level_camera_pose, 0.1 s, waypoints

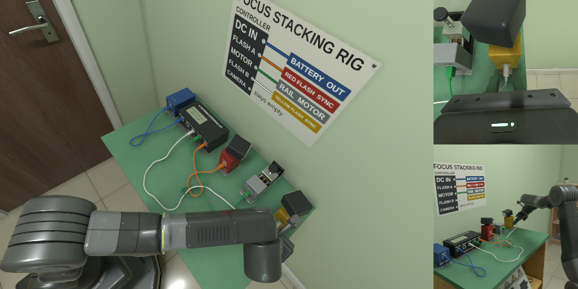R 249 644 149, 47 76 45, 70 0 -72, 26. Base. Camera 701, 9 82 56, 99 -10 0
R562661287547576545570500428026 B500500500

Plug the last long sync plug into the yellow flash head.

R557654282547576545569500427026
